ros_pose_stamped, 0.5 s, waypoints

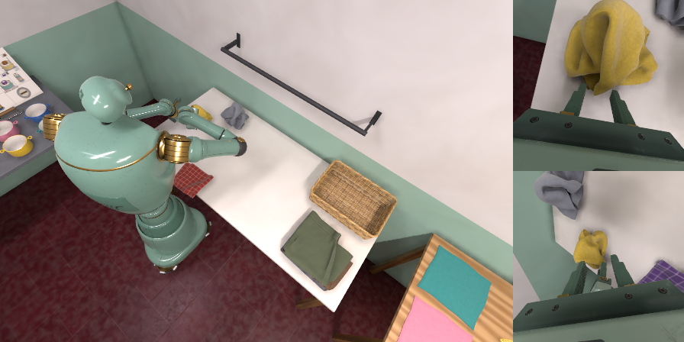R 439 -163 192, 57 5 -82, -82 -7 -57, 44. L 544 -28 51, 40 -23 -89, -50 -87 0, 44. Base. Camera -470 -600 1288, 51 4 -86, 17 -98 6
right_pose: {position: {x: 0.4389, y: -0.1628, z: 0.1924}, orientation: {x: -0.704, y: 0.643, z: -0.204, w: 0.222}}
right_gripper: {position: 0.0444}
left_pose: {position: {x: 0.5442, y: -0.0277, z: 0.0512}, orientation: {x: 0.938, y: -0.252, z: 0.230, w: 0.061}}
left_gripper: {position: 0.0441}
base: {forward: 0.0000, left: 0.0000, turn_left: 0.000}

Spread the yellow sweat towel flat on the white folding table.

right_pose: {position: {x: 0.4389, y: -0.1626, z: 0.1924}, orientation: {x: -0.704, y: 0.643, z: -0.204, w: 0.222}}
left_pose: {position: {x: 0.5528, y: -0.0341, z: 0.0270}, orientation: {x: 0.938, y: -0.252, z: 0.231, w: 0.061}}
